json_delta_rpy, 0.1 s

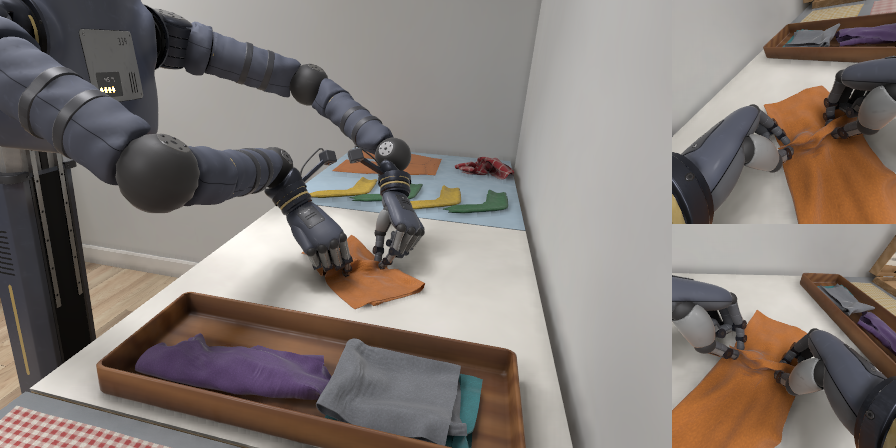R 518 55 15, 26 27 -93, 73 -68 1, 0, tips 16 40 123, 17 57 124, 6 45 63, -10 43 56, -22 42 51. L 580 115 14, -27 -26 -93, -72 69 1, 0, tips 16 -40 123, 17 -56 124, 6 -45 63, -10 -43 56, -22 -42 51. Base. Camera 725 -741 401, -25 91 -34, 96 28 4

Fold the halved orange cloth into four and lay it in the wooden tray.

{"right": {"position": {"x": 0.8, "y": -0.2, "z": 8.2}}, "left": {"position": {"x": 0.0, "y": -0.1, "z": 9.2}}}
